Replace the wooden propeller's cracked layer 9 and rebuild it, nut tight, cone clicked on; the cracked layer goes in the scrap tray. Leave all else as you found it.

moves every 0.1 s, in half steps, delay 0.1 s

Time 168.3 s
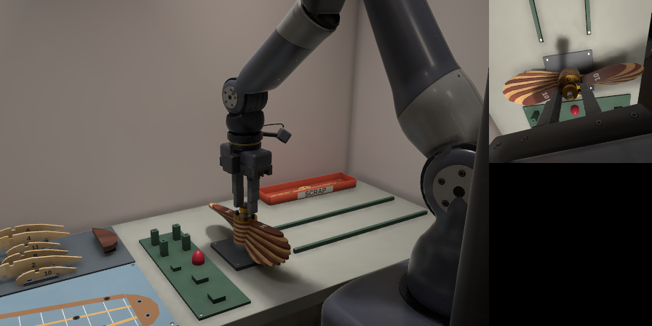C517 R501595470500600500570500428035e540475427

R502498501500388500500
R503498499499390502500
R503498499499388502500
R502498501500408500500
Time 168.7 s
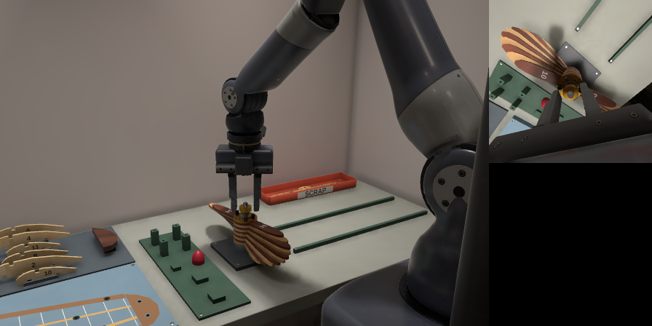C517 R501595470500600500600500503035e540475427

R502498501500450500500
hold
R503500499502498501500
R503500499502500501486
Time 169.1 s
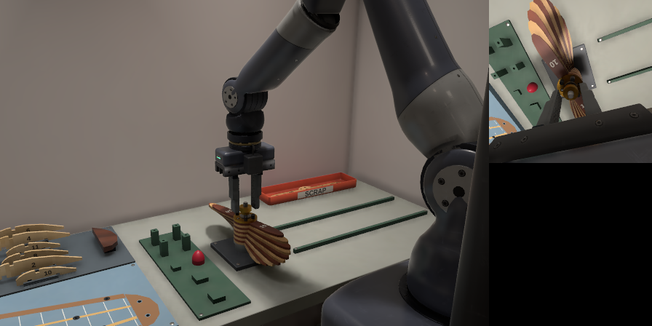C517 R501595470500600500589500545035e540475427

hold
hold
hold
hold
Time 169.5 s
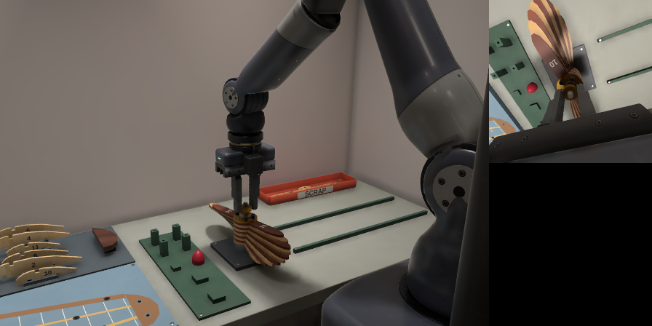C517 R501595470500600501589500545024e540474427

hold
R500498500500546500496
R500498500500592500500
R500498500500610500500
R500498500500610500500
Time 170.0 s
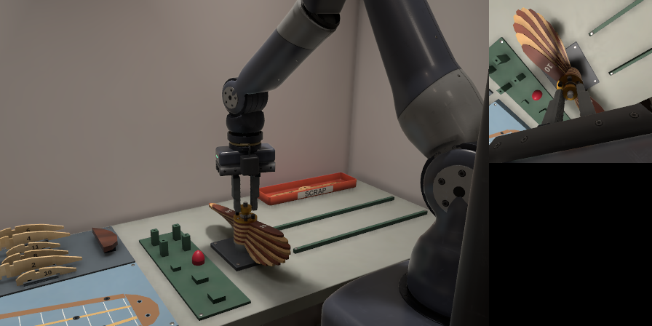C517 R501595470500600501599500513024e540474427

R502498501499610502500
R502498501499612502500
R503498499500612500500
R501498498500612500500
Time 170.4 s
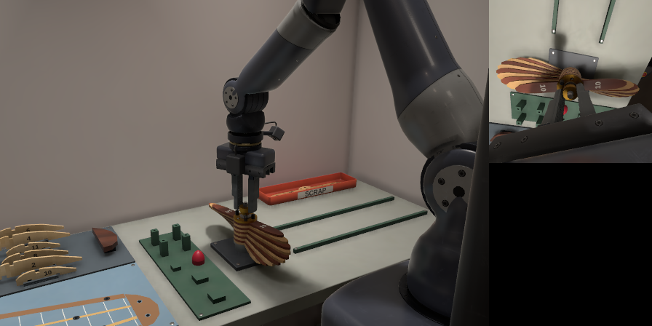C517 R501595470500600500578500437024e540475427

R501498498500610500500
R501498498500610500500
R503498499500612500500
R503498499500610500500
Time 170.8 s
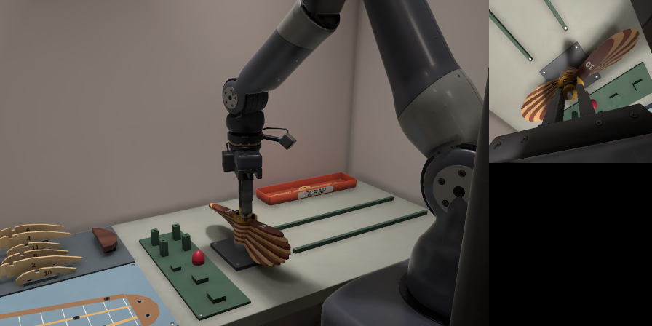C517 R501595470500600501506501400023e540475427

R503498499500610500500
R501498498500610500500
R501498498500610500500
R501498498500612500500
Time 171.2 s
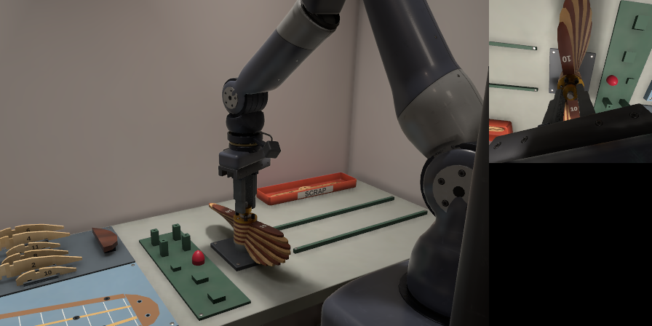C517 R501595470500600501432501427023e540475427

R501498498500610500500
R501498498500612500500
R501498498500612500500
R501498498500612500500
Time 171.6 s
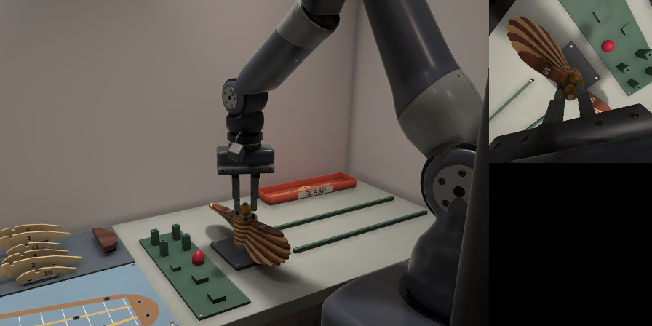C517 R501595471500600500400500490023e540475427

R501498498500612500500
R501498498500610500500
R501498498500610500500
R501498498500610500500
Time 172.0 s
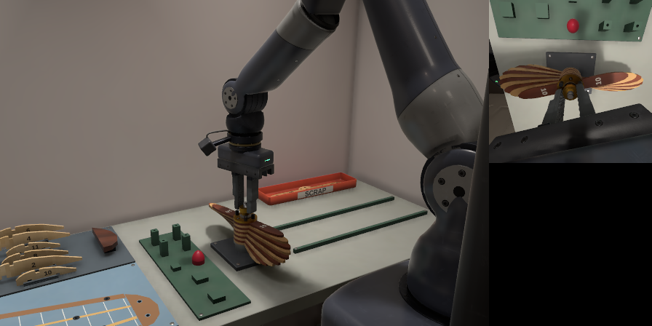C517 R501595470501600500433500574023e540475427

R501498498500610500500
R501498498502610501500
R501498498502610501500
R501498498500602500500
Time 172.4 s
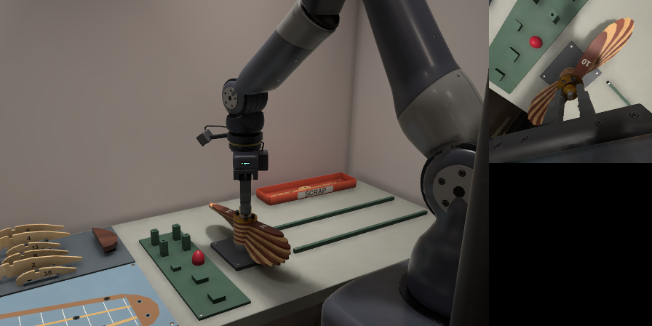C517 R501595470500600500510500600023e540475427

R501498498499566502500
R501498498499522502500
R501498498500504500500
hold
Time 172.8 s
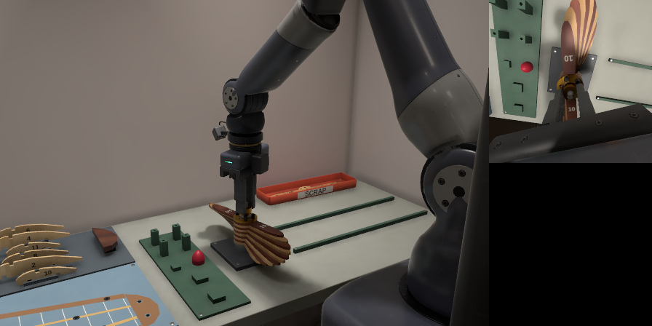C517 R501595470500600500555500584023e540475427

hold
R501498498500500500511
hold
hold
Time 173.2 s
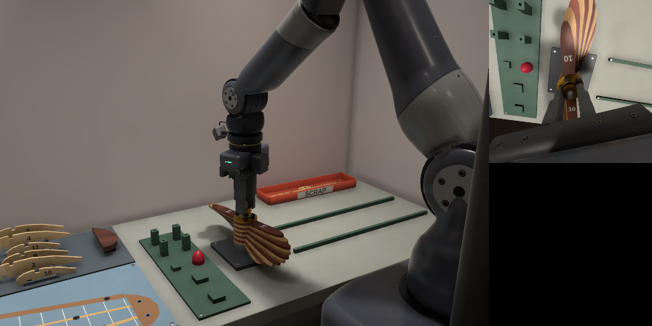C517 R501595470500600500556499583029e540475427

hold
R502500501500492500500
R502500501500454500500
R503498499500412500500
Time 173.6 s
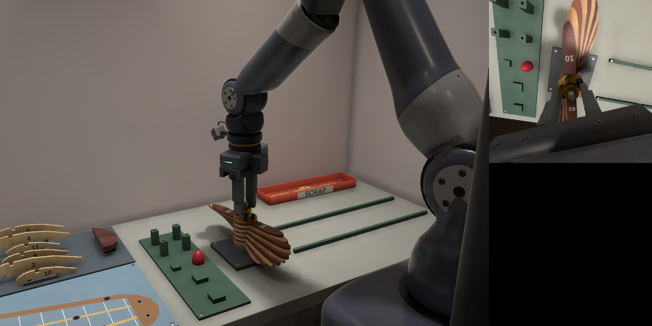C517 R501595470500600500550499587034e540475427

R503498499500394500500
R503498499500388500500
R502500501500388500500
R502500501500390500500
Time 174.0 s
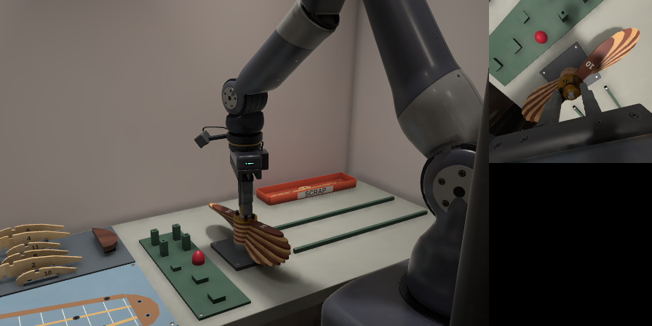C517 R501595470501600501474499597034e540475427

R502500501500390500500
R503498499500390500500
R503498499500388500500
R501498498500390500500
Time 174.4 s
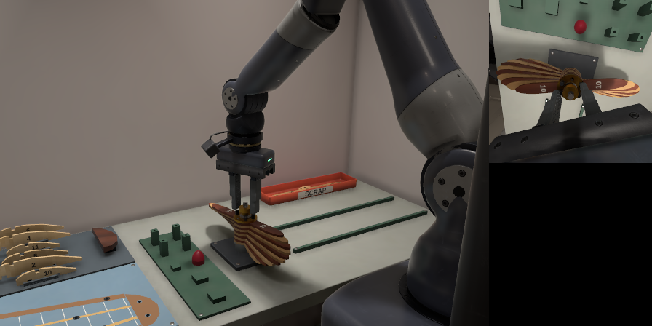C517 R501595470500600501412500547034e540475427

R500498500498390499500
R502498501498388499500
R502500501500388500500
R503500499500388500500
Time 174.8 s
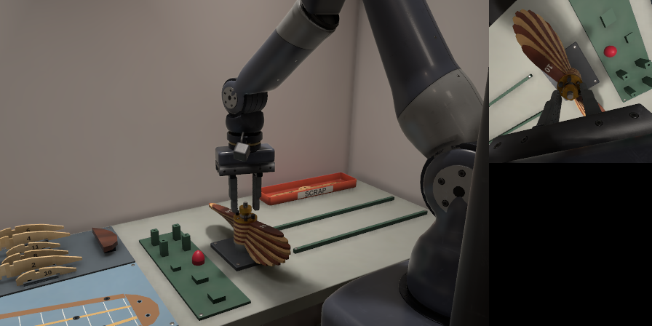C517 R501595470500600500405500468034e540475427

R503498499500388500500
R503498499500392500500
R503500499500390500500
R500500500500390500500
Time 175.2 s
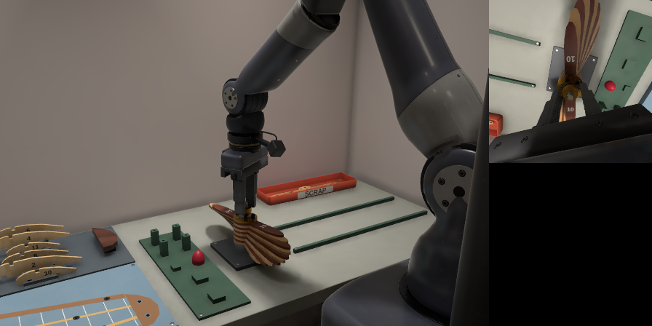C517 R501595470500600500459501409034e540475427

R500498500500388500500
R503498499500390500500
R503498499500390500500
R502500501500390500500
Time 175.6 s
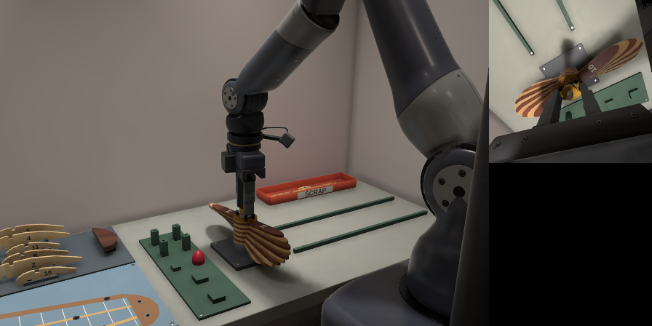C517 R501595470500600500539500408034e540475427

R502500501500388500500
R503498499500388500500
R503498499500390500500
R500498500500392500500
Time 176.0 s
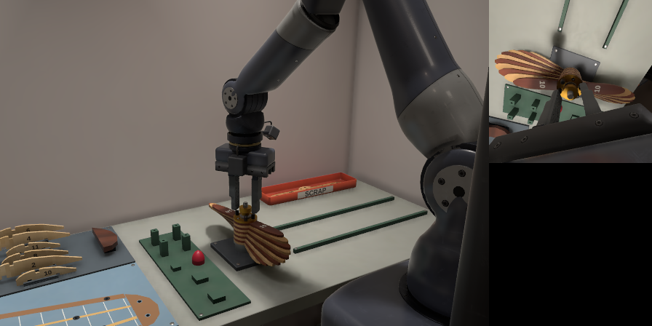C517 R501595470500600500595500468034e540475427

R500500500500392500500
R503500499500396500500
R503498499499434502500
R502498501499476502500
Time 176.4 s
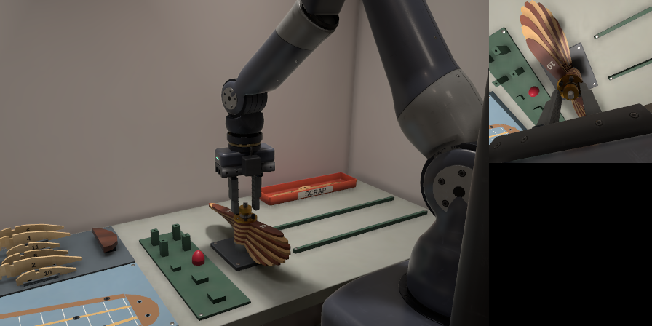C517 R501595470501600500591499541034e540475427

hold
R503500499500500500487
hold
hold
